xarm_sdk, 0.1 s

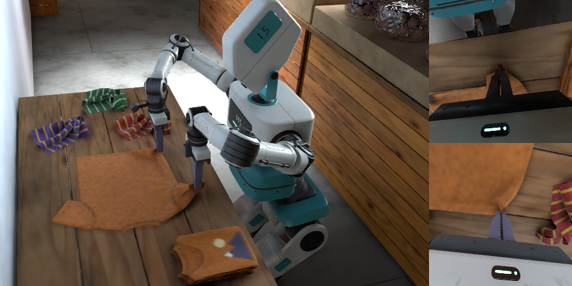R 375 -202 836, -7 0 -100, 0 -100 0, 3. L 308 70 855, -3 0 -100, 0 100 0, 4. Base. Camera 729 1347 1864, -29 -79 -53, -95 31 6
right.set_servo_cartesian([374.9, -202.3, 835.6, -179.9, 3.8, 0.0])
right.set_gripper_position(21)
left.set_servo_cartesian([308.5, 69.8, 854.6, 179.9, -1.5, -179.8])
left.set_gripper_position(24)
base.move(0.0, 0.0, 0.0)

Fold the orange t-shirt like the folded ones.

right.set_servo_cartesian([370.9, -202.9, 825.7, -180.3, 1.8, 0.0])
right.set_gripper_position(1)
left.set_servo_cartesian([300.7, 69.7, 835.6, 179.7, -0.9, -179.8])
left.set_gripper_position(2)
